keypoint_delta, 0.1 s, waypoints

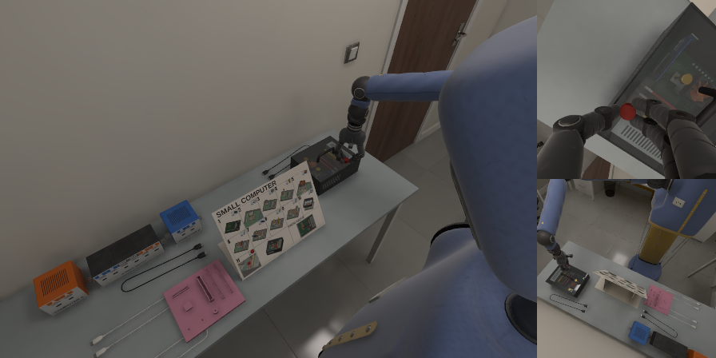R 339 946 977, 0 100 0, -94 0 35, 14, tips 0 -20 176, 15 17 178, -15 16 178. Base. Camera 1065, -2 74 67, 100 3 0

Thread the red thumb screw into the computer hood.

R499501497485500501515500499t500509498i500493497m500494498 B500500500
